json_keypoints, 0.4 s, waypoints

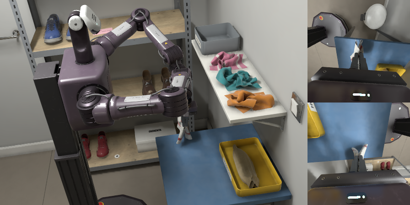R 447 8 143, 0 14 -99, -100 0 0, 2. L 446 111 160, 0 -14 -99, 100 0 0, 4. Base. Camera 240 -1318 1207, 4 82 -57, 99 -12 -9
{"right": {"points": [447.7, -8.1, 261.9, 458.7, 8.3, 143.0, 436.3, 8.4, 143.0]}, "left": {"points": [446.2, 127.7, 278.6, 458.4, 111.3, 159.7, 434.3, 111.3, 159.7]}, "base": [0.0, 0.0, 0.000]}

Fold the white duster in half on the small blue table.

{"right": {"points": [447.6, -8.3, 261.7, 457.4, 7.6, 142.8, 437.4, 7.7, 142.8]}, "left": {"points": [446.0, 127.8, 278.9, 459.0, 111.7, 160.0, 433.5, 111.7, 160.0]}, "base": [0.0, -0.1, 0.000]}
